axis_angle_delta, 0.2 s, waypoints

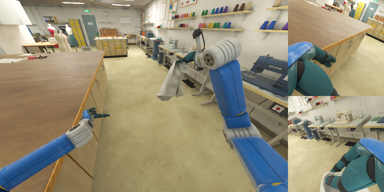R 647 -184 1254, 65 59 -48, 67 -74 0, 0, tips 17 41 124, 17 55 125, 6 45 63. L 560 272 970, 78 -38 -50, -44 -90 0, 96, tips 15 12 123, 21 -106 124, 4 -106 125. Base. Head 0 36. Camera 138 1 1403, 81 0 -59, 0 -100 0

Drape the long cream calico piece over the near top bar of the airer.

right position: 0.2 0.0 -0.1; rotation: -0.18 0.98 0.13 0.1; thumb: 0.0 1.2 -0.4; index: 0.2 -1.5 -0.6; middle: 0.0 0.0 0.0
left position: 0.2 0.0 -0.1; rotation: -0.06 1.00 -0.07 0.1
base: 1.6 0.1 0.1
